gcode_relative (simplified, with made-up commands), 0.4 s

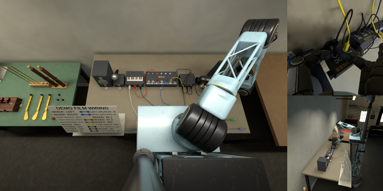R 494 -372 66, 43 52 -74, -2 82 57, 19, tips 0 -22 158, 30 120 161, 0 20 160, -30 121 160. Base. Head 0 69. Camera -4 203 1105, 36 0 -93, 0 -100 0

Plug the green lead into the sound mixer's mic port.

G91 G1 X-24.7 Y-14.4 Z27.3 A-0.3 B0.2 C0.0 S18.6
M100 (index) 0.0 1.0 -1.1
